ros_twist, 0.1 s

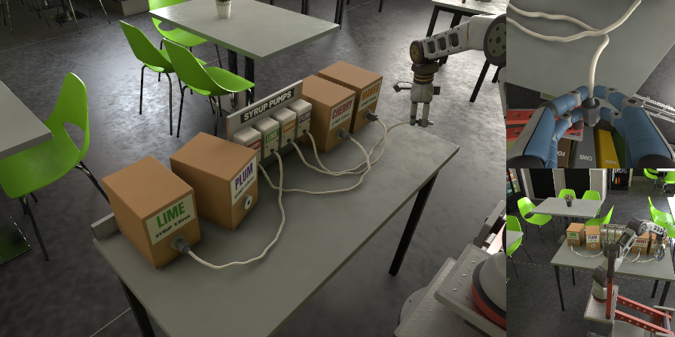R -140 -459 133, -7 15 -99, -92 -38 1, 4, tips 19 -9 146, 18 11 147, -18 20 145, -18 -19 145. Camera 1042 -80 836, -54 -55 -64, -71 71 -1

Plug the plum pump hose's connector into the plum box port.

twist: {linear: {x: 0.253, y: -0.023, z: 0.033}, angular: {x: 0.01, y: 0.05, z: 1.24}}
gripper: {position: 0.000}
thumb: {thumb_x: 0.000, thumb_y: 0.000, thumb_z: 0.000}
index: {index_x: 0.000, index_y: 0.000, index_z: 0.000}
middle: {middle_x: 0.000, middle_y: 0.000, middle_z: 0.000}
ring: {ring_x: 0.000, ring_y: 0.000, ring_z: 0.000}
